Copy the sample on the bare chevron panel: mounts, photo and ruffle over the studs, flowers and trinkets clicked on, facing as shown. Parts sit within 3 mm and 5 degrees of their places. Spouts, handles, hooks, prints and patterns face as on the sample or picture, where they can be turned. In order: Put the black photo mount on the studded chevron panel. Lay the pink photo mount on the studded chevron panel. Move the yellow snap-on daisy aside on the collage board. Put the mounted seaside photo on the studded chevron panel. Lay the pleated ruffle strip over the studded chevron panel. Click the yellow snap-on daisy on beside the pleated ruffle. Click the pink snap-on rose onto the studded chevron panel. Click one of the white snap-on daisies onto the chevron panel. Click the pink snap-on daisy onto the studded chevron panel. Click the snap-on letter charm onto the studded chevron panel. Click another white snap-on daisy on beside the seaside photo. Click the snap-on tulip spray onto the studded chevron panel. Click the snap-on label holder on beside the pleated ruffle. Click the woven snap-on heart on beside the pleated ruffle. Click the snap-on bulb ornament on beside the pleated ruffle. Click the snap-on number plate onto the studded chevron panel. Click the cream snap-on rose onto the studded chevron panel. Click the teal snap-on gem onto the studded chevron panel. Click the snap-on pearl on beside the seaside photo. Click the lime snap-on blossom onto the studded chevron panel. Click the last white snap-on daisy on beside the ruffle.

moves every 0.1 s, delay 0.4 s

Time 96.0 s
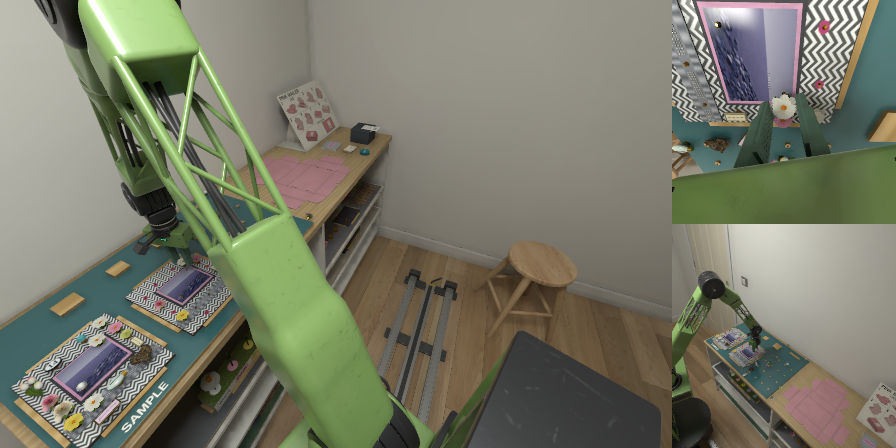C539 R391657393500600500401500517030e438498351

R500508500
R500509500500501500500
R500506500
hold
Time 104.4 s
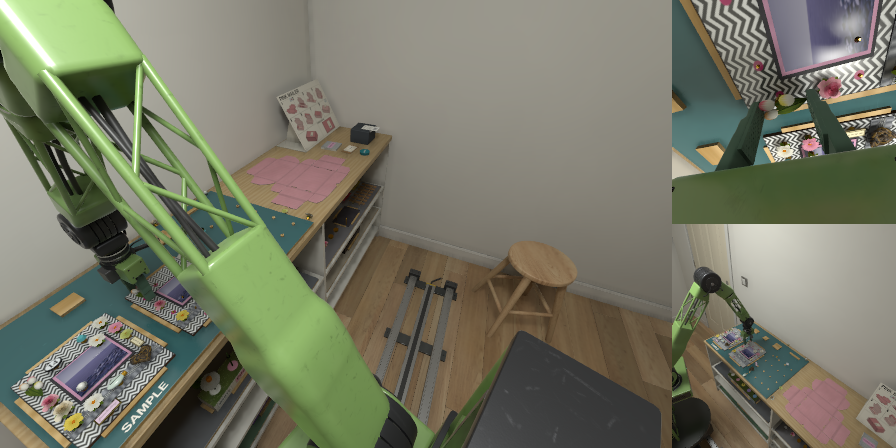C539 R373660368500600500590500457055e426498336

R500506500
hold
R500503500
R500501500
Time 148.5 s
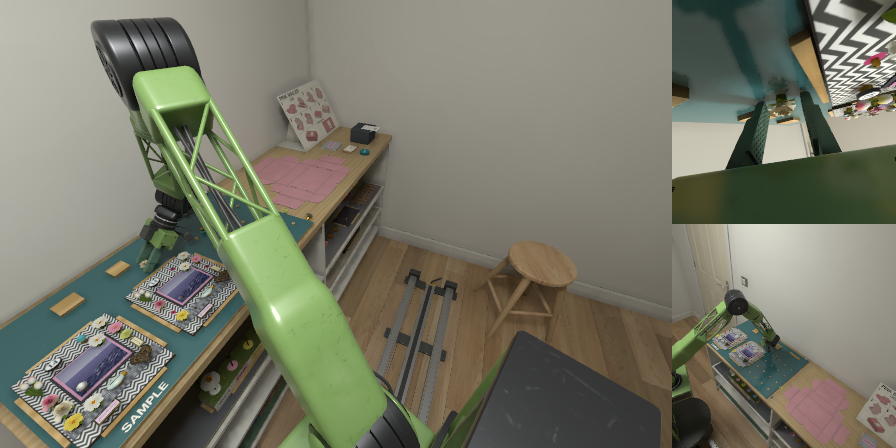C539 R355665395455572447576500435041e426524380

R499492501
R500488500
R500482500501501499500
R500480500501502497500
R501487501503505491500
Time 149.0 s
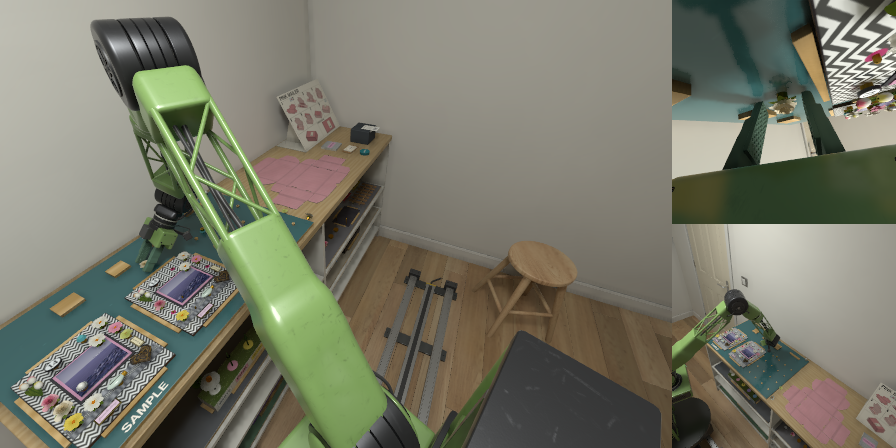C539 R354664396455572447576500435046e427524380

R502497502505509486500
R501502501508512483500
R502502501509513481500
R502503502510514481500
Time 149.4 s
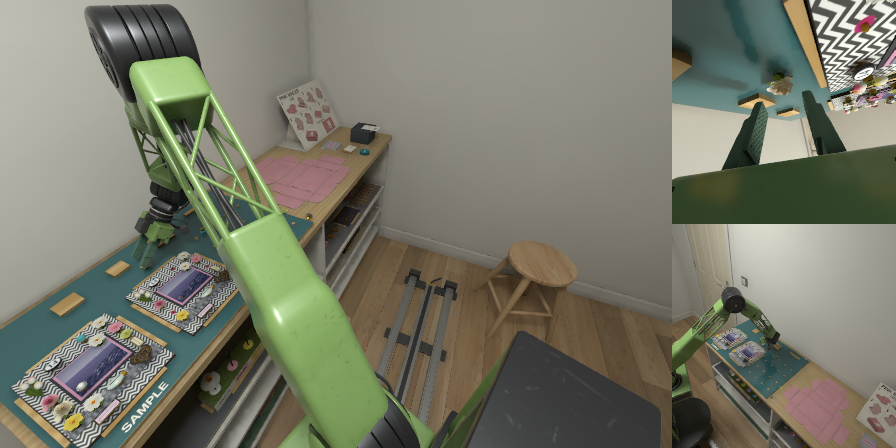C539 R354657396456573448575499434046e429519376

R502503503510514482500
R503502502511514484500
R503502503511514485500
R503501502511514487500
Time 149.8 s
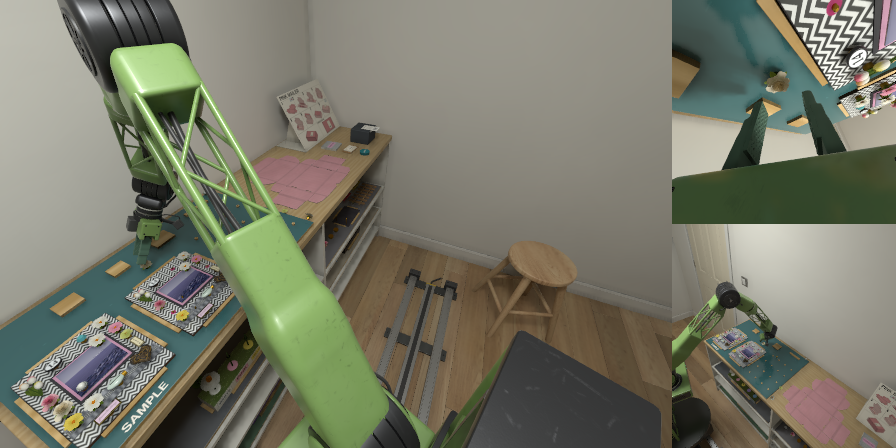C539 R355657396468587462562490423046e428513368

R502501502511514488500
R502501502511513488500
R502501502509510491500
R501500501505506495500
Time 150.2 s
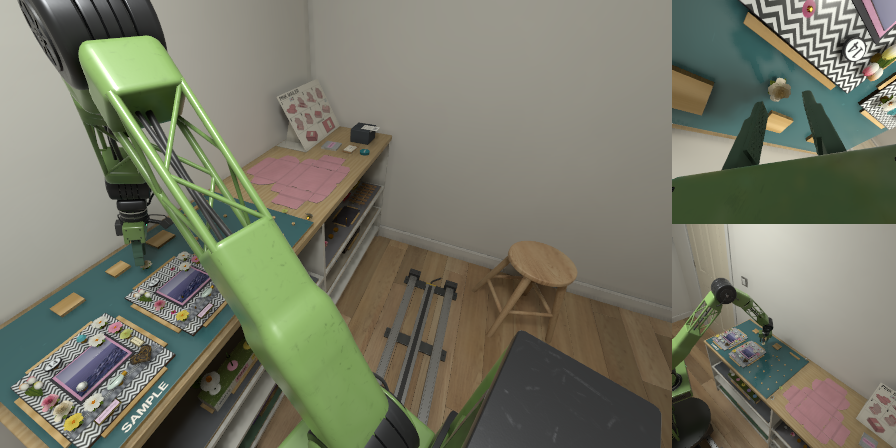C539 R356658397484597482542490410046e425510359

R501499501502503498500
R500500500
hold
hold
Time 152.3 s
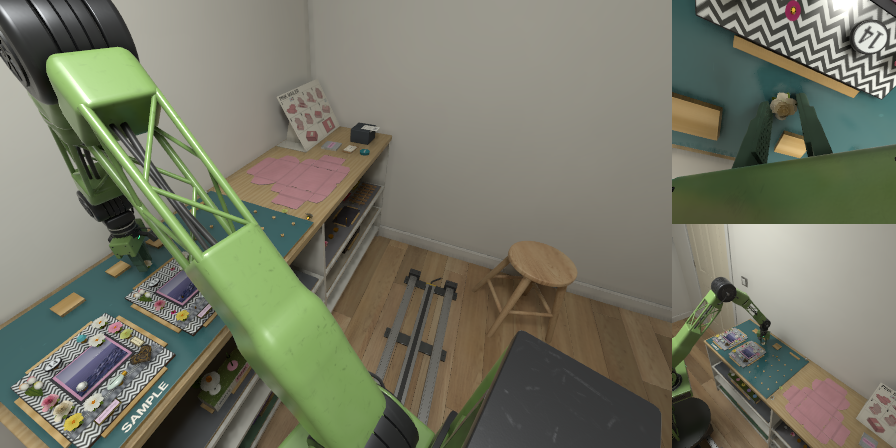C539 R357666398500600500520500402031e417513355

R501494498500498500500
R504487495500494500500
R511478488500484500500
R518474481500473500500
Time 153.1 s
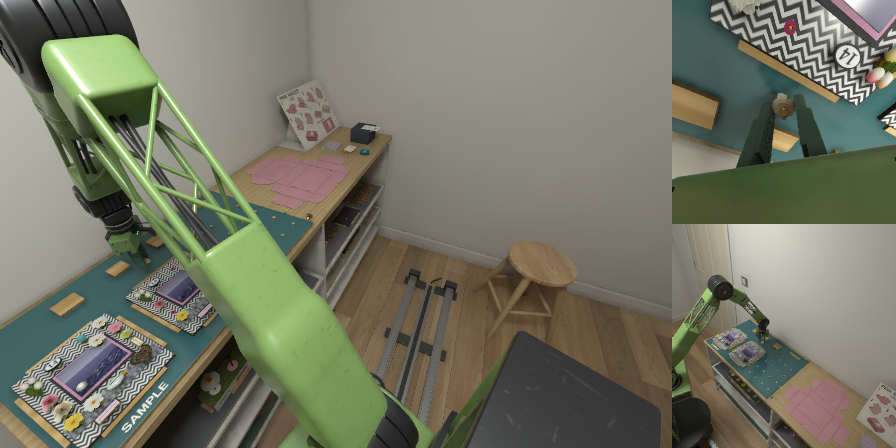C539 R361659395500600500536500407026e420509351

R529500469500457500500
R529500469500457499500
R529500469500457499500
R529500470500457500500
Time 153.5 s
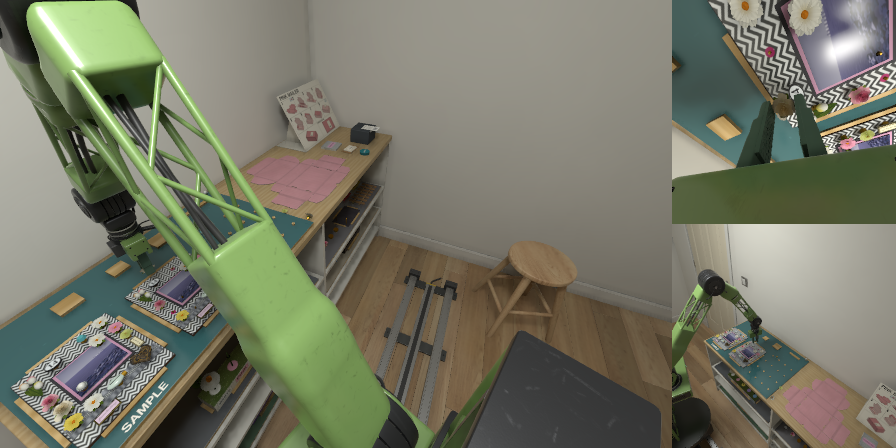C539 R372655383500600500582500443026e428500343

R529501471499458500500
R526504473499462499500
R521508477500469499500
R513509485500480500500
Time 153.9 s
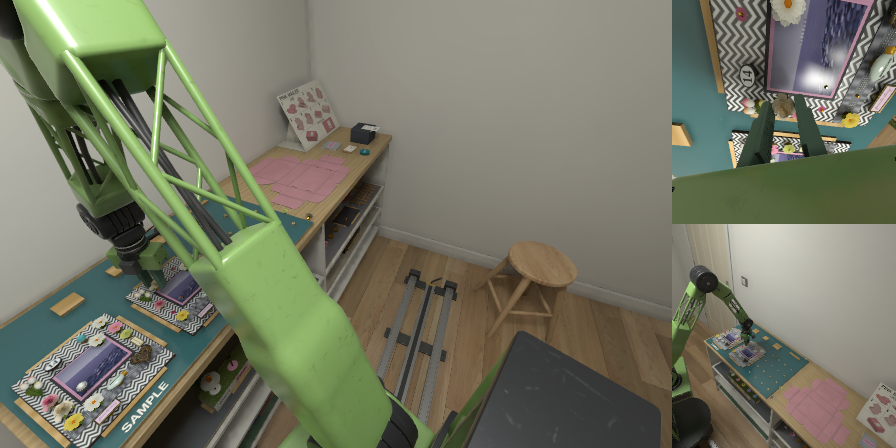C539 R385655369500600501600500503026e434494336

R506507493500490500500
R502505499
R501502499500499500500
hold
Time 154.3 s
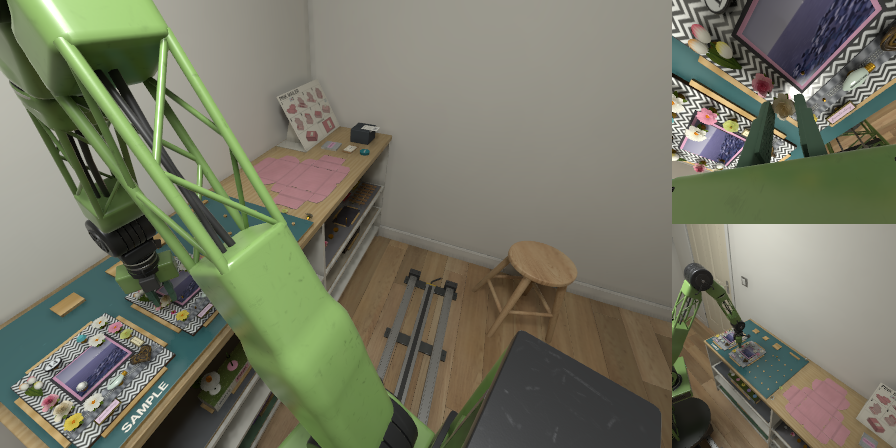C539 R395657359500600500585500552026e438490332

hold
hold
R500504500500498500500
R500508500500497500500
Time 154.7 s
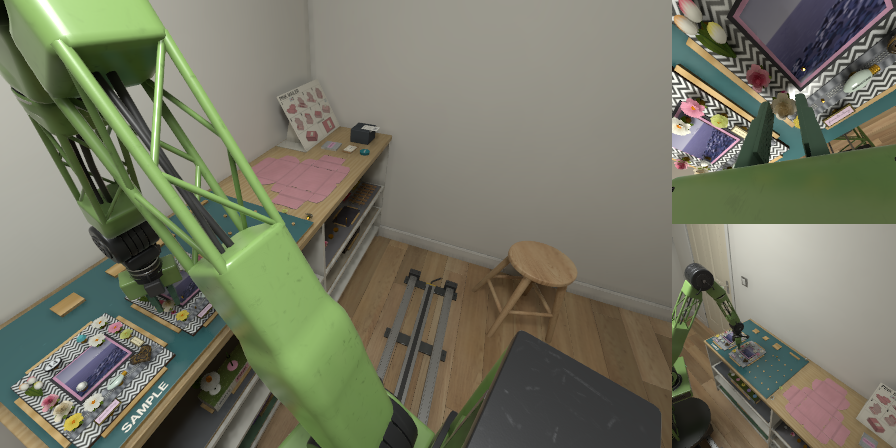C539 R396659358500600500582500557029e437491332

R500510500
R500509500
R500509500
R500509500
R500507500
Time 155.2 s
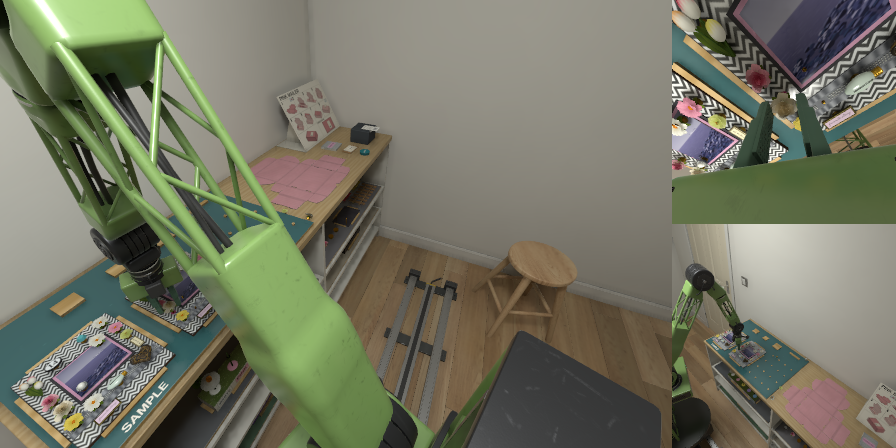C539 R396661358500600500581500559030e436492332

R500505500
R500503500
R500502499
R500501499
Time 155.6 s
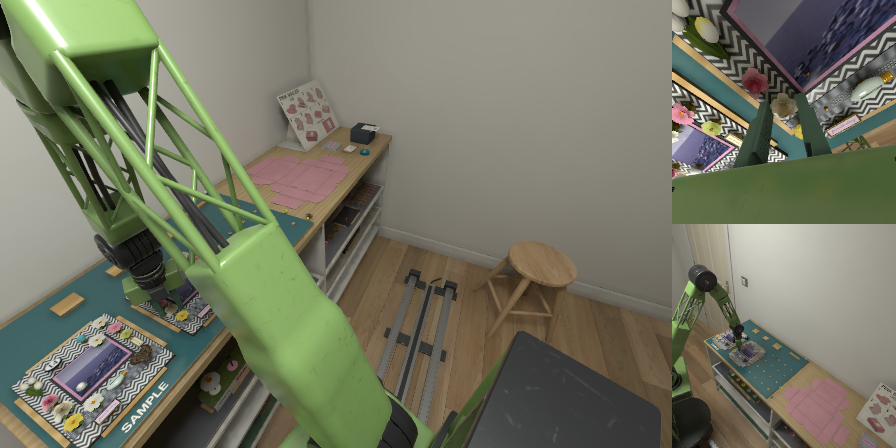C539 R396664358500600501581500559031e433494334

hold
hold
R500500500
hold
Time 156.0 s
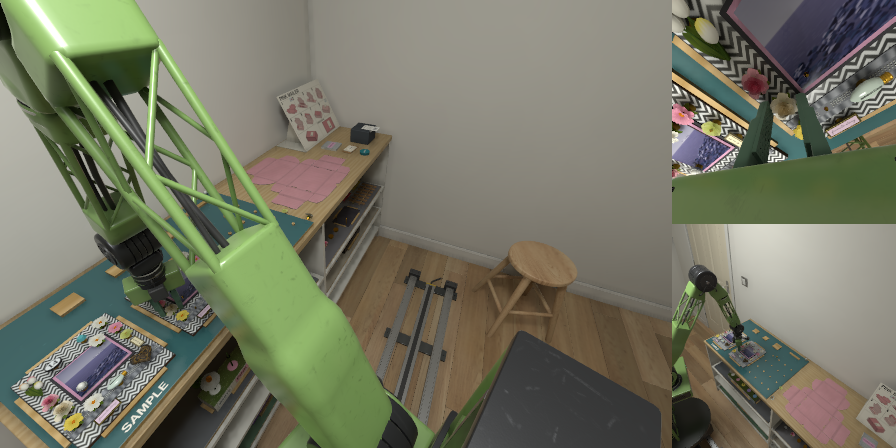C539 R396664358500600501581500559031e433494334

hold
hold
R500500500500500500510
R500500500500500500507
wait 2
R500498500
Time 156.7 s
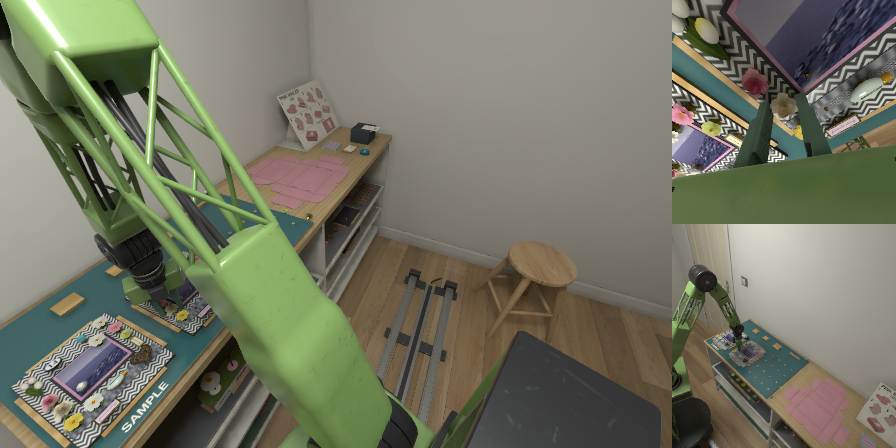C539 R396664358500600500581500559031e433494334

R500493499
R499487501500501499500
R499483508501504498500
R499486517503509495491
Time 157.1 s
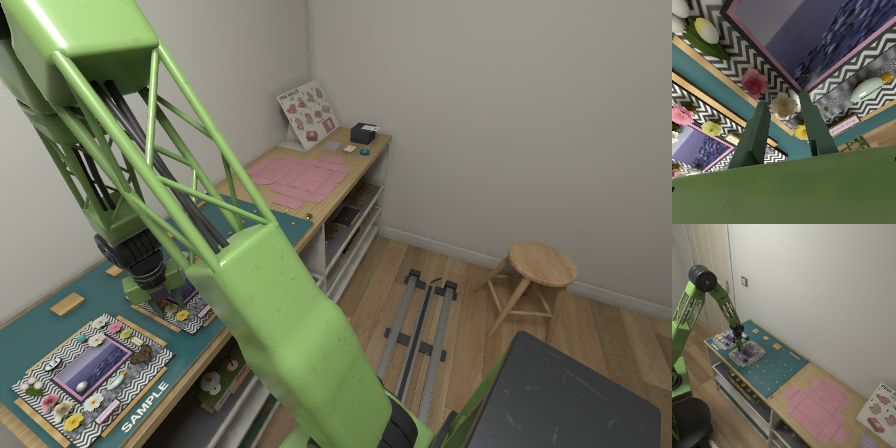C539 R396664358500600500581500559038e433494334

R499492526506514493500
R497498533508518492500
R497499537510520491500
R497500541512521491500
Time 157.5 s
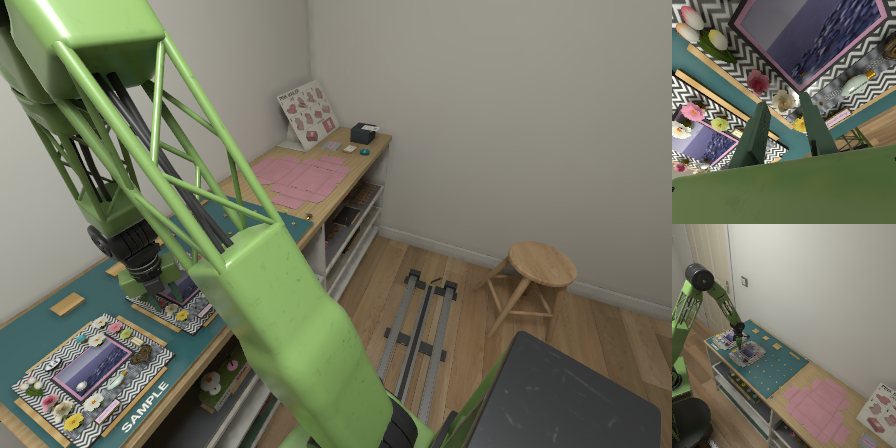C539 R396658360502600501583497556038e436491332

R496499544513523491500
R496499546515524491500
R496498550518525491500
R496498553520526491500
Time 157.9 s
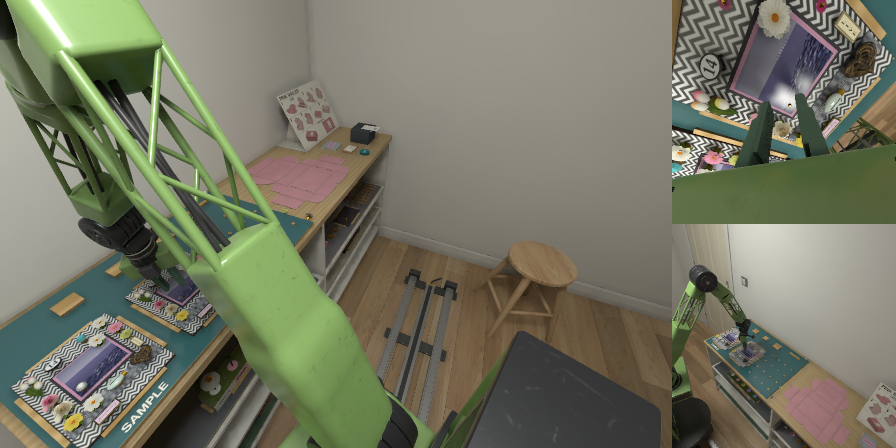C539 R395657375516598511593481530029e434494335

R496498556523527492500
R495497559526527493500
R494496562530526493500
R494496565532526494500
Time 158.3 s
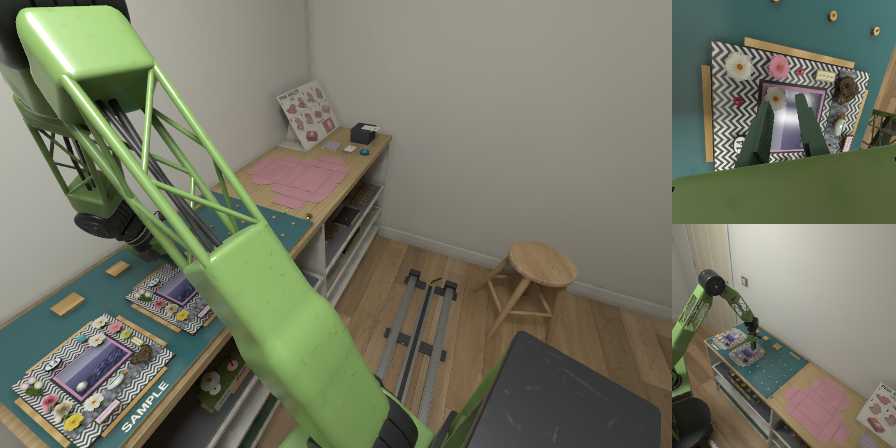C539 R393656395534591524594467490029e426501342

R493499562533524496500
R495504555531520497500
R495509540524513497500
R497510523514507498500
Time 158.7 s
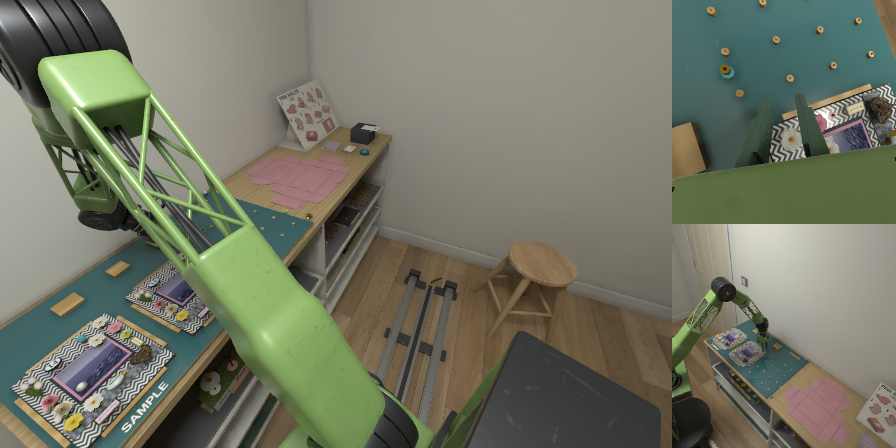C539 R391654420555574538577472442029e415514353

R499507510507503499500
R500504504
R500502501
hold
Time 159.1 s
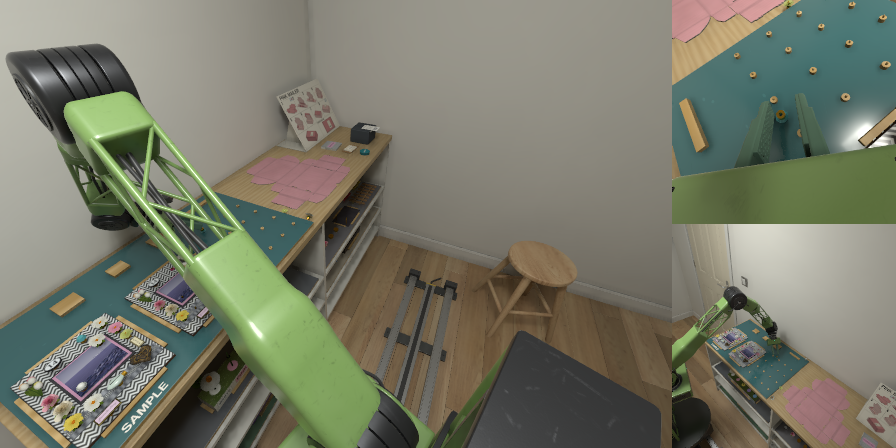C539 R388656441569555547558497419029e404531365

hold
hold
hold
hold
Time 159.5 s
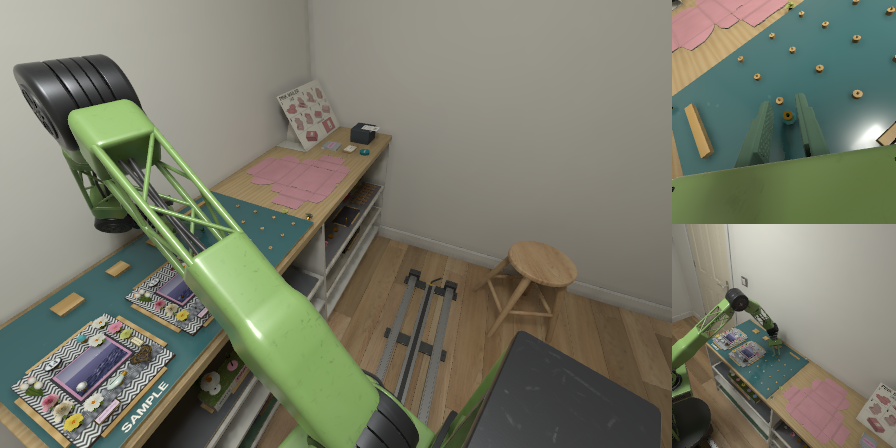C539 R388658443570553548557500418029e402535368

hold
R501500501
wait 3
R501505500
R501510501
R501514501
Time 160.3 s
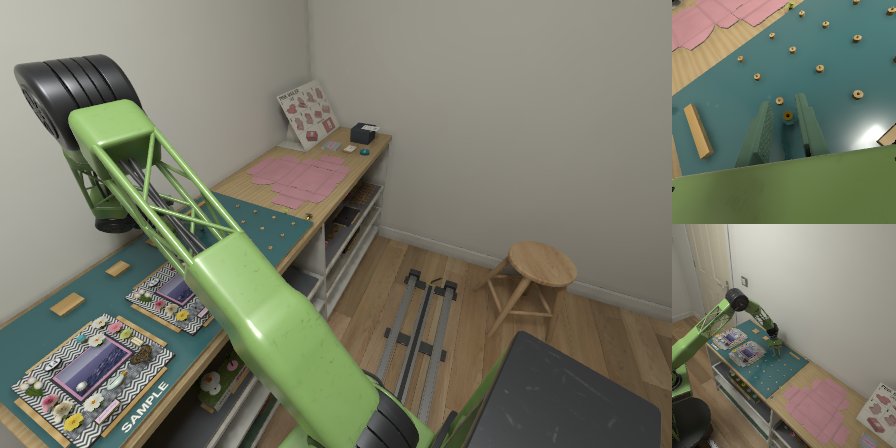C539 R388658443570553548557500418029e402535368

R500513500
R500510500
R500506500
hold
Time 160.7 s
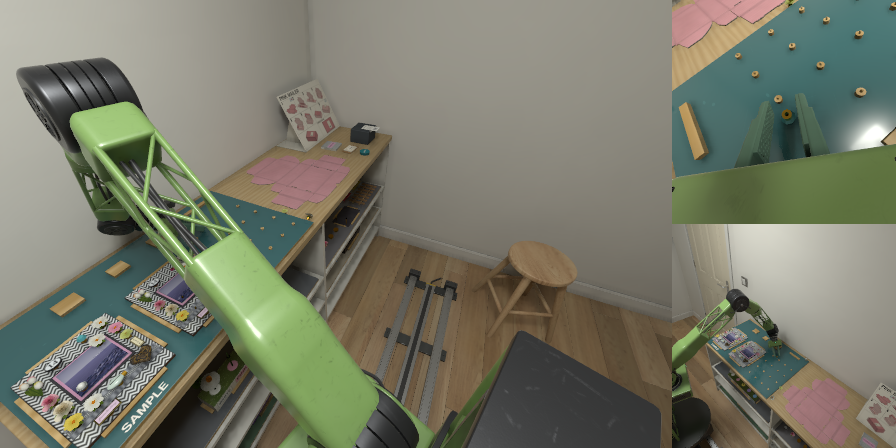C539 R389660443570553548557500418029e402536368

R500501500
R500500500500500500483
hold
R500500500
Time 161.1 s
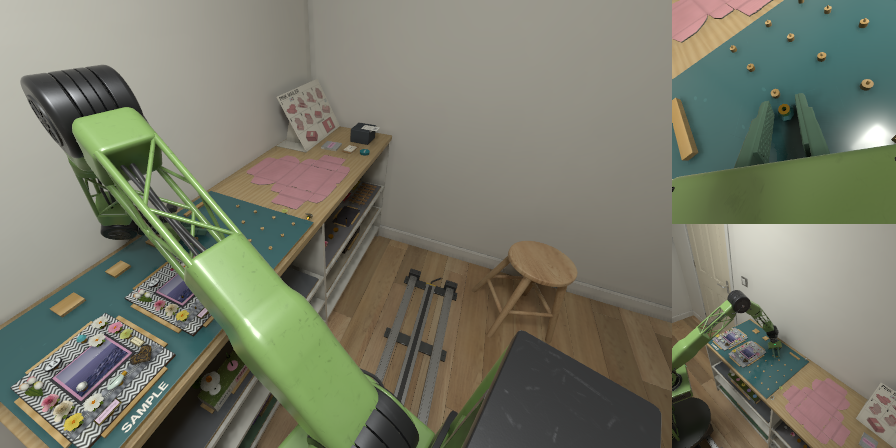C539 R389664443570553548557500418029e400539370

hold
hold
hold
R500500500500500500504
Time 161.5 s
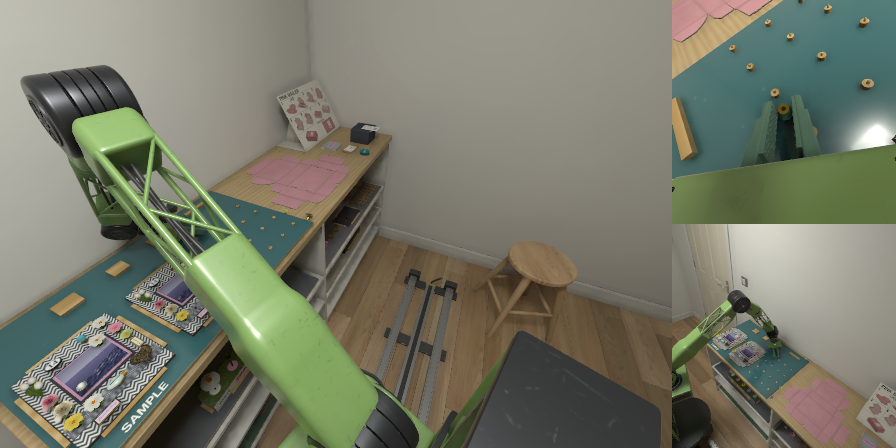C539 R389664443570553548557500418020e400539370

hold
hold
hold
hold
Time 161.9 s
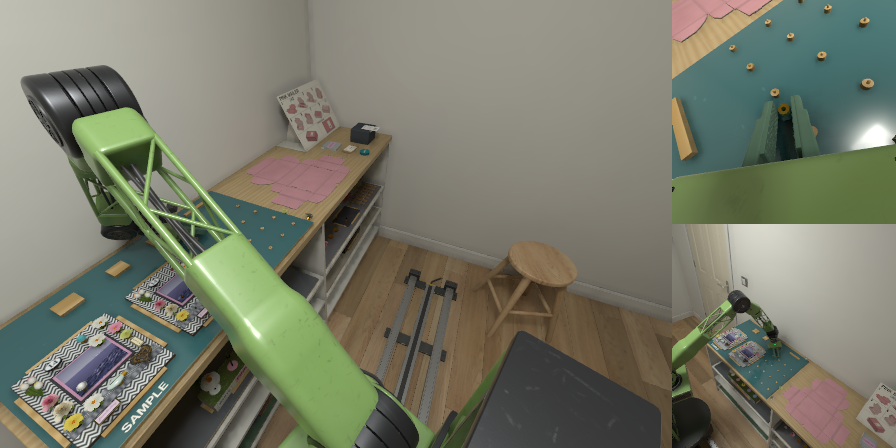C539 R389664443570553548557500418019e400539370

R500495499499500501500
R499488499498500501500
R497478497493499503500
R495475494487498505500
R493481490481497508500
R491495489477497510500
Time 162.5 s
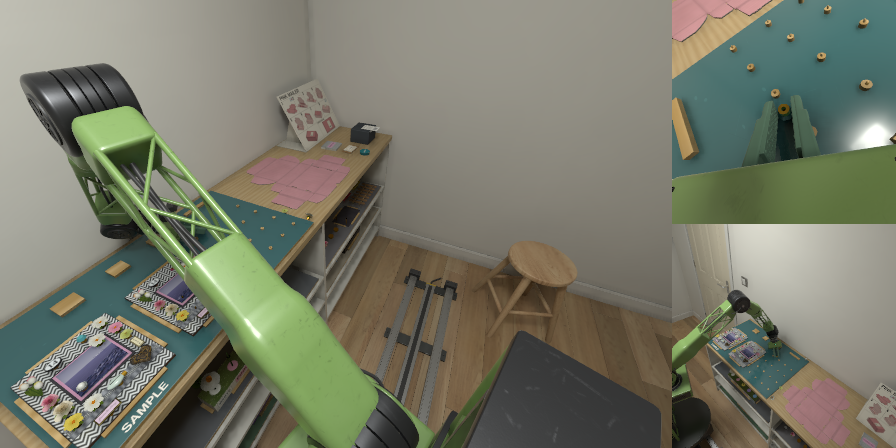C539 R389663443570554548557499418019e401539369

R490502488475496511500
R489503487475495512500
R489504487475495512500
R489504487475495513500
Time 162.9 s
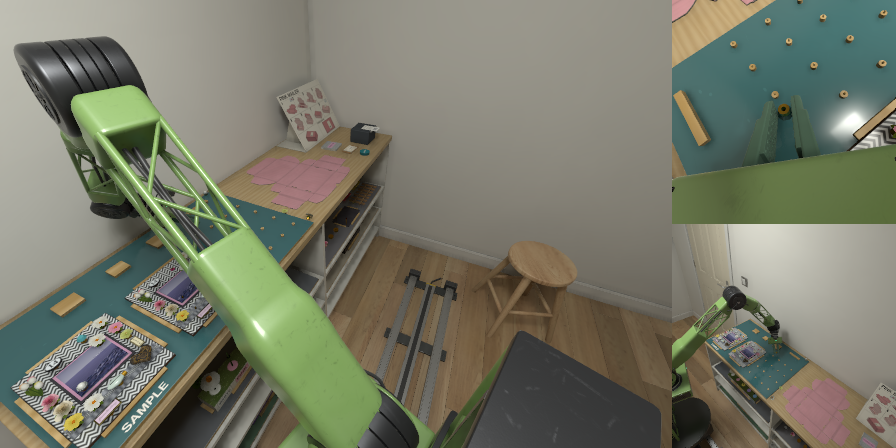C539 R387655440565566539559489420019e407529367

R489503486476494514500
R489502486477494514500
R488502486477494515500
R488502486477494516500
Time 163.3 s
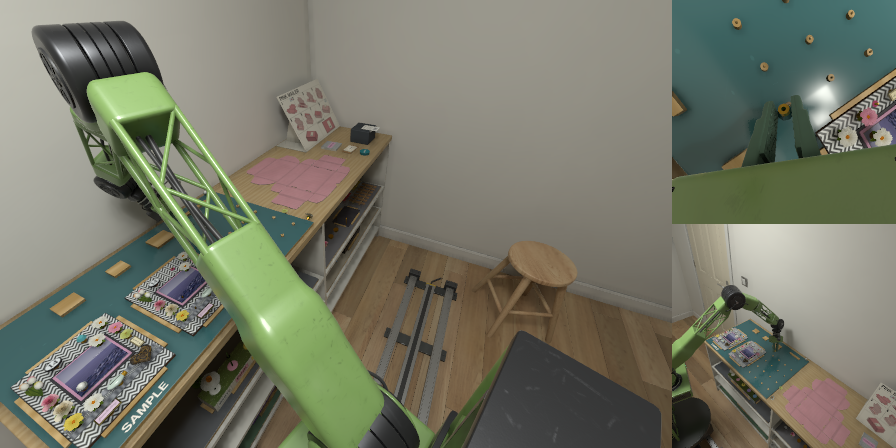C539 R382656434549587512569471434019e415524369

R488500486477494516500
R489500486478494517500
R489500486478494518500
R489498486479494518500
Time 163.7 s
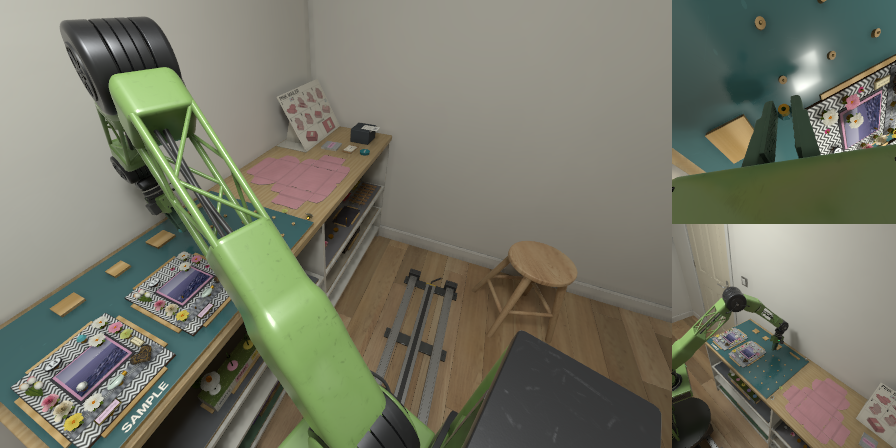C539 R377657428530594485581467452019e420523374

R488501487480494519500
R489504487480495519500
R490511488482496517500
R492518490486496515500
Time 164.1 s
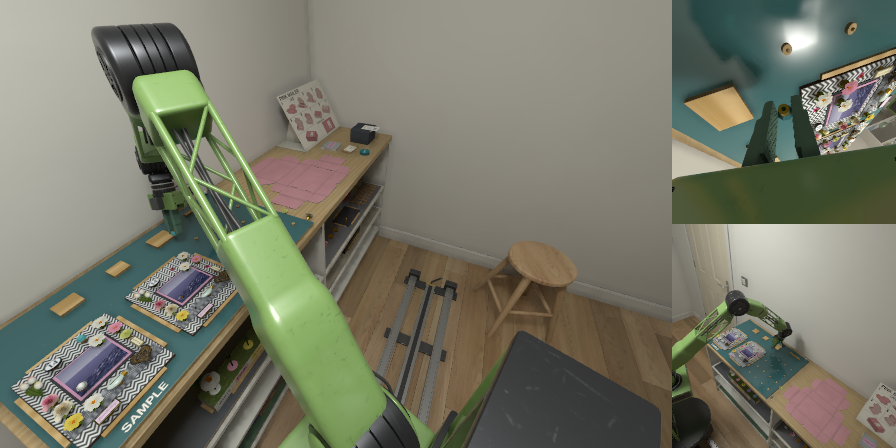C539 R372656422509590458592476469019e425526381

R495517493491498510500
R498511497495499505500
R499505499
hold
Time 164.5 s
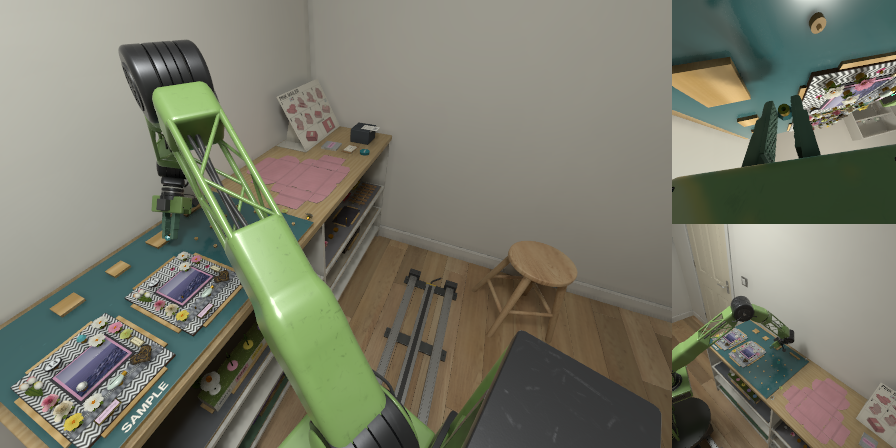C539 R367659417492576436598494480019e427533390

hold
hold
R500501500
hold
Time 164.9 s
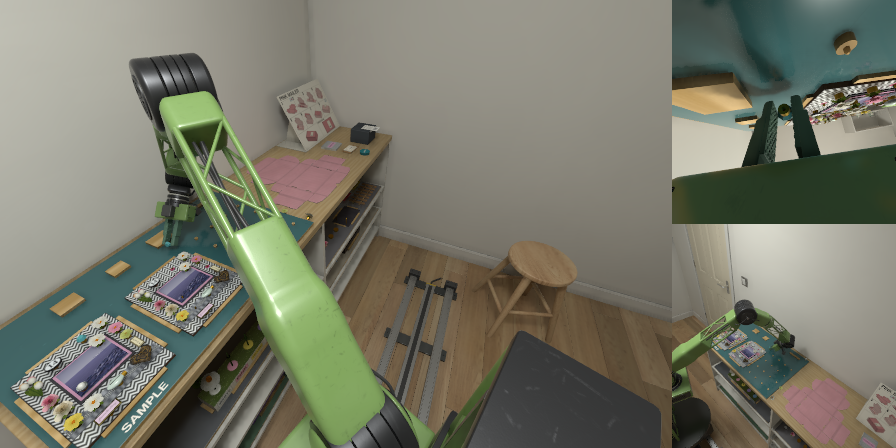C539 R366663416488571431598500482019e426538394

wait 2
R500503500
R500505500
R500506500499500500500
R500504500499500500510
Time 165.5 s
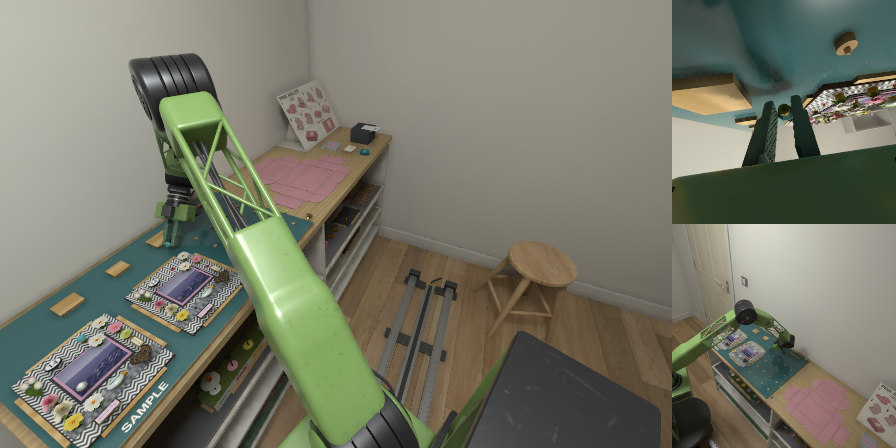C539 R366663416488571431598500482019e426538394

R500502500500500500506
hold
hold
hold
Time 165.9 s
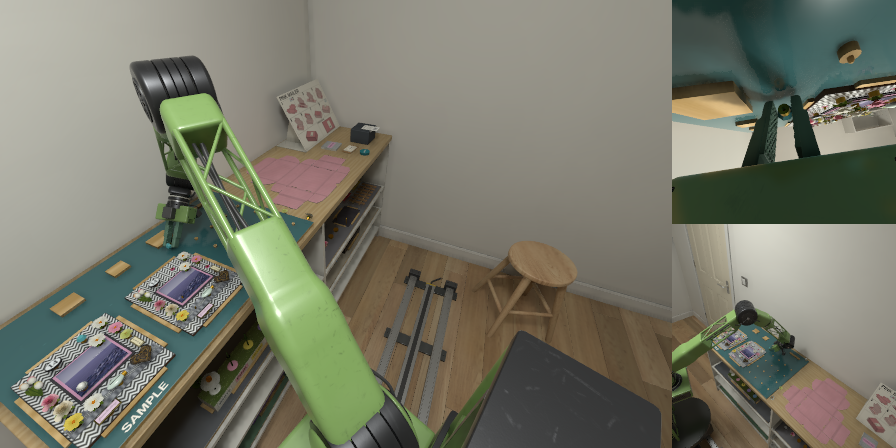C539 R366665416488571430598500482019e425539395

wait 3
R500495500
R500489500
R500481500501502498500
R500479501502505495517
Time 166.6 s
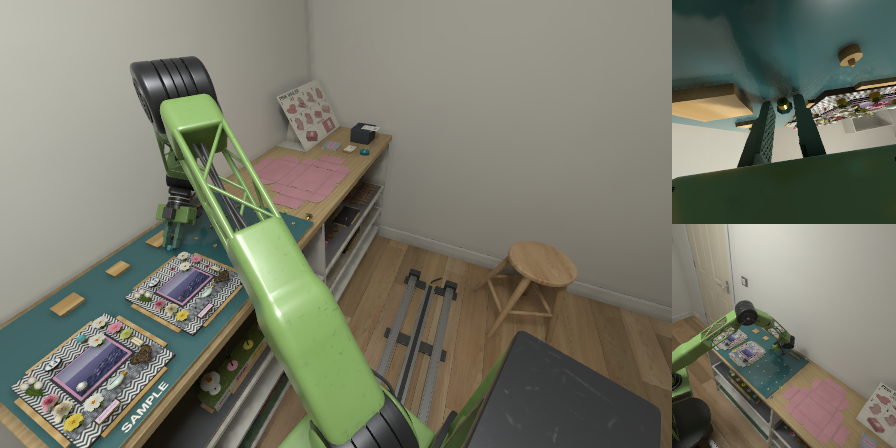C539 R366665416488571430598500482025e425540395

R500485501506512488500
R501496501510520481500
R500501501512525479500
R500502502513527479500
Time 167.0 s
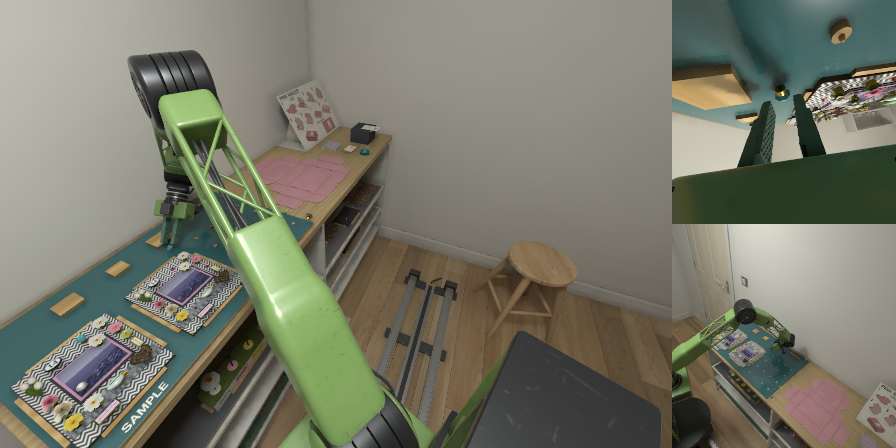C539 R366661416488571431598499481025e426537393

R500503503514528480500
R501502502513528483500
R501502502513528485500
R501502503513528487500
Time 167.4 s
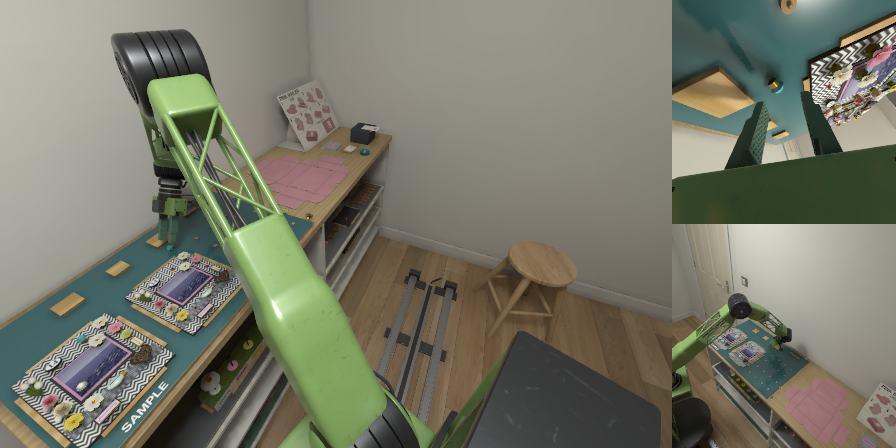C539 R366658417489584446584479450042e428528386

R500501503513527489500
R500500503513527491500
R501502502513526492500
R501500502512526493500
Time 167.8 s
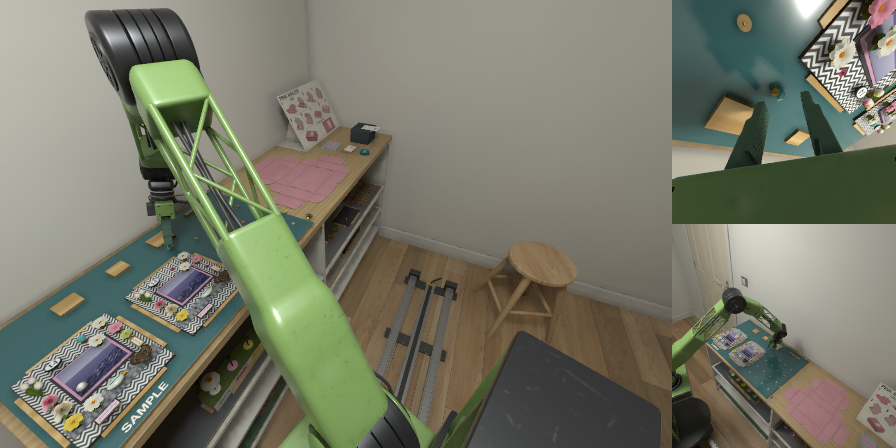C539 R367659418493594467550474417042e428521378

R500500502512525494500
R500501503510520496500
R500500501506512498500
R501500501503506500500
